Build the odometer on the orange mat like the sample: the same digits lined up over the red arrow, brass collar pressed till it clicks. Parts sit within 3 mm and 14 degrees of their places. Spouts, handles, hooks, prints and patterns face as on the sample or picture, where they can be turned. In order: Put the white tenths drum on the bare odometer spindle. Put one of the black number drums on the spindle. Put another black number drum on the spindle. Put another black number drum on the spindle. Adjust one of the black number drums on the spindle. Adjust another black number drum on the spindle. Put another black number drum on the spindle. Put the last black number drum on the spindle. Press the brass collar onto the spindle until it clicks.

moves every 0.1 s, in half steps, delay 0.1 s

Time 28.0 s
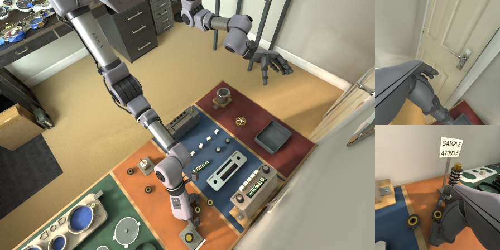C560 R494694268547588499489505401022t516520608i523572610m505543574r489540566l473538560e435624359 L578646386538558428411501454096t515512623i526395624m505394625r484394622l460398603e495631480

Ri499495500
Ri499495500
Ri499495500
Rt499502500i499495500
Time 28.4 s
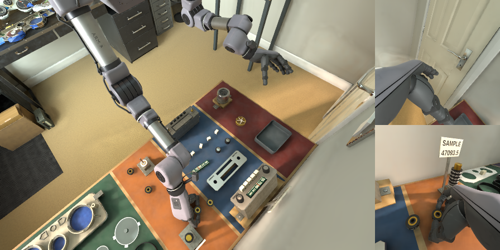C560 R494694268547588499489505401016t516524608i523565610m505543574r489540566l473538560e435624359 L578646386538558428411501454096t515512623i526395624m505394625r484394622l460398603e495631480

R499502502i500497500
R495494506t499501500i500498499m500500499r500500499l500500499
R488484513m500500497r500500497l500500498
R477472528500492500500t501503499i500496498l500500497
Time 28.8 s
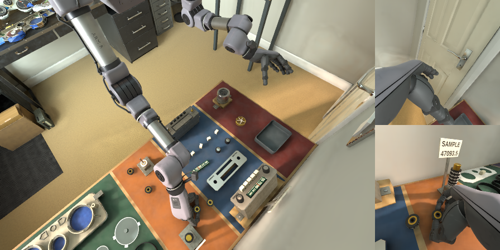C560 R494693269547588499489505401014t515525608i522563610m505543574r489540565l473538559e435624360 L578646386538558428411501454096t515512623i526395624m505394625r484394622l460398603e495631480

R466466539500484500500m500500497r500500497
R462470541500474500500
R466474539500466500500m500500498r500501498l500501498
R470478533501462498500
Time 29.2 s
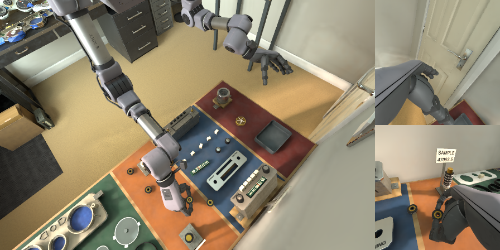C560 R486687277546588505503504400013t516526608i522563610m505543570r489540562l473538557e424629368 L578646386538558428411501454096t515512623i526395624m505394625r484394622l460398603e495631480

R473480530503460500500
R471480528502460501500
R472480527500460500500
R474480525501460498500
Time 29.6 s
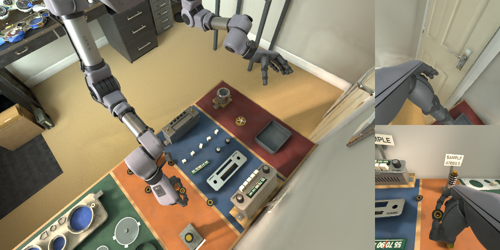C560 R480682284543589519531505405013t516526608i522563610m505543569r488541561l473538555e411630368 L578646386538558428411501454096t515512623i526395624m505394625r484394622l460398603e495631480

R472480524501462498500
R473478522500462500500
R472478521502462501500
R472476521503462500500
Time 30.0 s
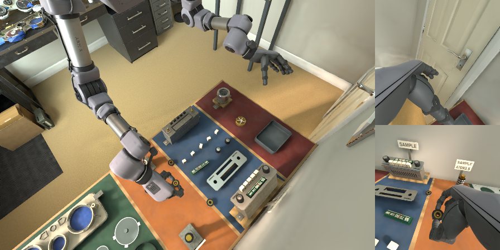C560 R474678290536589530557505418013t516526608i522563610m505543569r488541561l473538555e399628364 L578646386538558428411501454096t515512623i526395624m505394625r484394622l460398603e495631480

R471474518501462498500
R470474517500460500500
R469474514502462501500
R470472513502462501500
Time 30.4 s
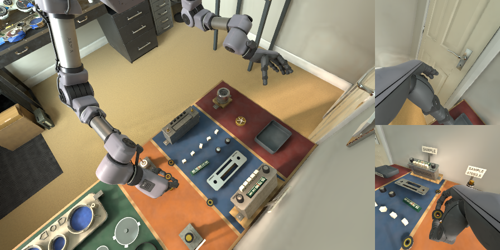C560 R468672295526589539578505438013t516526608i522563610m505543569r488541561l473538555e390623358 L578646386538558428411501454096t515512623i526395624m505394625r484394622l460398603e495631480

R470472513501462498500
R470472513501460498500
R469474512502462501500
R468476513502462501500
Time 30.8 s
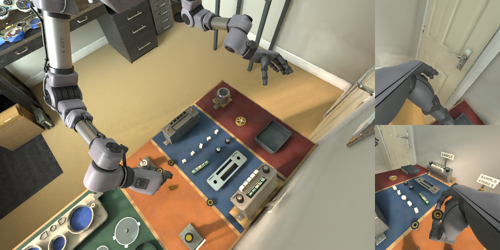C560 R461666299514588545593505463013t516526608i522563610m505543569r488541561l473538555e384618351 L578646386538558428411501454096t515512623i526395624m505394625r484394622l460398603e495631480

R466478515502462501500
R465484516500462500500
R464488521500462500500
R462492527502464501500
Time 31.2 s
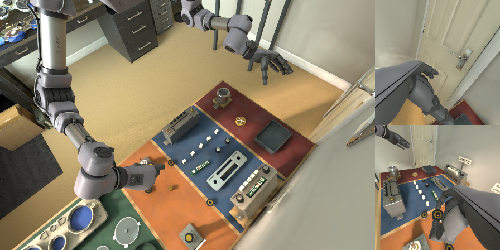C560 R453662302500589546599505490013t516526608i522563610m505543569r488541561l473538555e382614346 L578646386538557428411501454096t515512623i526395624m505394625r484394622l460398603e495631480

R460498530502466501500
R455510534502472501500
R455520536503482500500
R468526529500490500500
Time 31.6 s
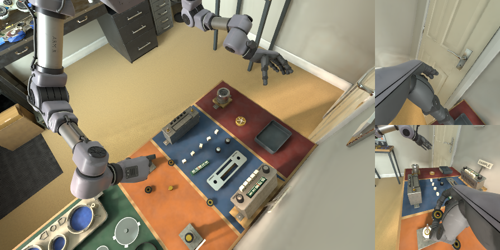C560 R444663309489588546599505513013t516526608i522563610m505543569r488541561l473538555e378612345 L578646386538557428411501454096t515512623i526395624m505394625r484394622l460398603e495631480

R484524515500496500500
R495516506
hold
R498502499
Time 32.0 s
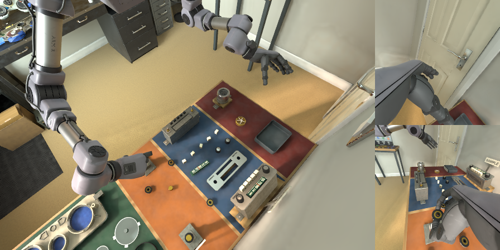C560 R440667312488588546599505516013t516526608i522563610m505543569r488541561l473538555e375612348 L578646386538558428411501454096t515512623i526395624m505394625r484394622l460398603e495631480

hold
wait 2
R500504500
R502510501
R502512501
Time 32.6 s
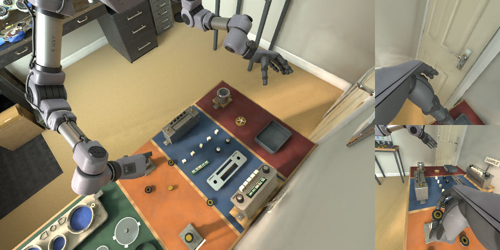C560 R440668312488588546599505516013t516526608i522563610m505543569r488541561l473538555e375612348 L578646386538558428411501454096t515512623i526395624m505394625r484394622l460398603e495631480

R500512500
R500512500
R500514500
R500518500
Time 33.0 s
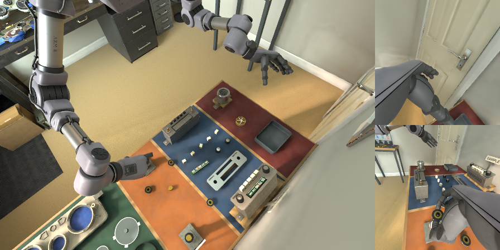C560 R440670312488588546599505516013t516526608i522563610m505543569r488541561l473538555e377613349 L578646386538558428411501454096t515512623i526395624m505394625r484394622l460398603e495631480

R500522500
R500532500
R500540500
R500538500
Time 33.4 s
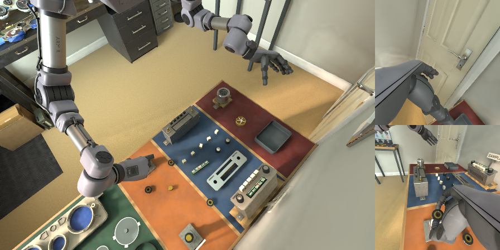C560 R440675312488588546599505516013t516526608i522563610m505543569r488541561l473538555e380615350 L578646386538558428411501454096t515512623i526395624m505394625r484394622l460398603e495631480

R500530500
R500520500
R500512500
R500506500
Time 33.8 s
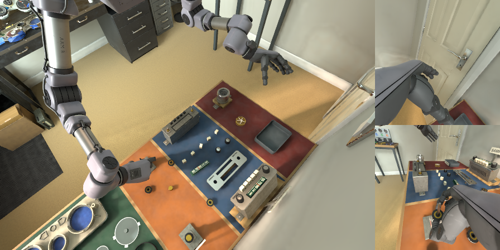C560 R440682313488588546599505516013t516526608i522563610m505543569r488541561l473538555e384618351 L578646386538558428411501454096t515512623i526395624m505394625r484394622l460398603e495631480

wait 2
R500502500t500501500i500498500
Rt499500500i500499500
R500502500t500499500i500501500
hold
